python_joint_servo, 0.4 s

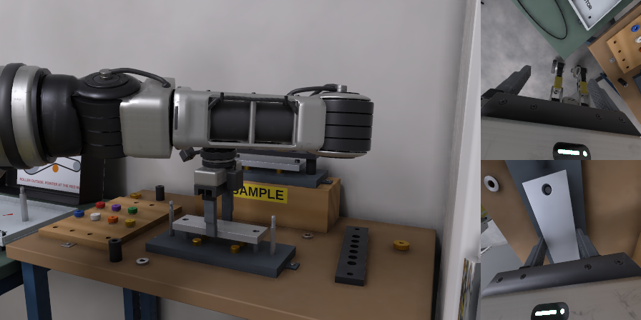R joints 110 99 -116 129 -97 87 -24, 285 -390 44, 0 0 -100, 82 -58 0, 56. L joints 121 46 -95 112 -63 98 -113, 368 167 244, 0 0 -100, 0 -100 0, 110. Torso joints 401. Base. Camera -522 -287 347, 96 -17 -21, -18 -98 0
right.servo_j([1.921, 1.722, -2.031, 2.244, -1.685, 1.513, -0.420])
right.gripper.move(0.056)
left.servo_j([2.120, 0.799, -1.658, 1.952, -1.101, 1.712, -1.971])
left.gripper.move(0.110)
torso.move(0.401)
base.move(0.000, 0.000, 0.000)

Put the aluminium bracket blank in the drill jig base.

right.servo_j([1.898, 1.717, -2.048, 2.242, -1.707, 1.478, -0.415])
right.gripper.move(0.046)
left.servo_j([2.120, 0.800, -1.658, 1.953, -1.101, 1.712, -1.971])
